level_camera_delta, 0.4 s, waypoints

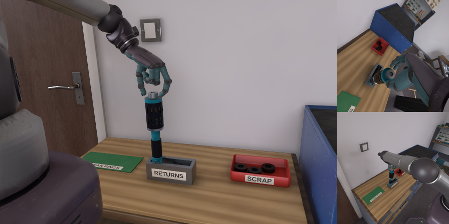R -53 173 769, -1 100 0, 95 1 -31, 42, tips 15 18 125, 24 75 125, 7 75 125, -10 40 66, -22 39 60. Base. Camera 466, -1 30 95, 100 5 0

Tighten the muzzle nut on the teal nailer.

R501501499501387499501t500500500i500501500m500500500r500500500l500500500 B500500500
